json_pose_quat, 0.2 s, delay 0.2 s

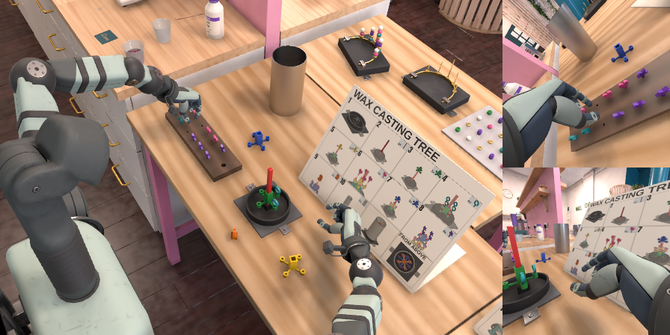R 618 25 77, -16 84 -52, 86 38 34, 17, tips 13 19 105, 13 59 105, 5 37 62, -8 34 56. L 502 486 79, 2 -10 -99, -98 -20 0, 6, tips 12 -26 105, 13 -53 105, 5 -37 62, -8 -34 55. Base. Camera 65 -477 1093, 36 54 -76, 84 -54 1
{"right": {"position": [0.618, 0.025, 0.077], "rotation": [0.307, -0.406, -0.771, -0.383], "gripper": 0.017, "thumb": [0.013, 0.019, 0.105], "index": [0.013, 0.059, 0.105], "middle": [0.005, 0.037, 0.062], "ring": [-0.008, 0.034, 0.056]}, "left": {"position": [0.502, 0.486, 0.079], "rotation": [0.033, 0.774, -0.631, 0.042], "gripper": 0.006, "thumb": [0.012, -0.026, 0.105], "index": [0.013, -0.053, 0.105], "middle": [0.005, -0.037, 0.062], "ring": [-0.008, -0.034, 0.055]}, "base": [0.000, 0.000, 0.000]}

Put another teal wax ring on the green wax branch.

{"right": {"position": [0.618, 0.025, 0.076], "index": [0.012, 0.059, 0.105]}, "left": {"position": [0.489, 0.539, 0.066], "rotation": [0.066, 0.754, -0.649, 0.078], "index": [0.013, -0.052, 0.105], "ring": [-0.008, -0.034, 0.056]}}
